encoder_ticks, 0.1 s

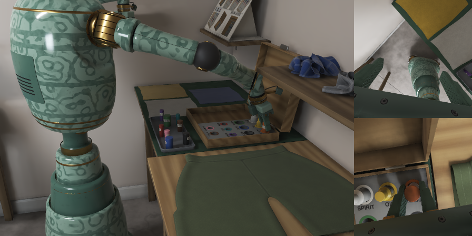R joints 72 58 -95 59 92 -54 53, 545 -547 58, 30 -16 -94, -49 -87 0, 24. L joints 100 48 -82 95 140 -127 92, 492 269 340, 0 0 -100, 0 -100 0, 110. Torso joints 383. Base. Camera -628 -1202 630, 66 65 -38, 70 -71 -1
2865,2705,968,2719,3099,1437,2652,24,3190,2599,1113,3127,3636,606,3096,110,383,0,0,2048

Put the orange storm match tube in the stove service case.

2857,2697,969,2706,3099,1446,2645,21,3190,2599,1113,3127,3636,606,3096,110,383,0,0,2048
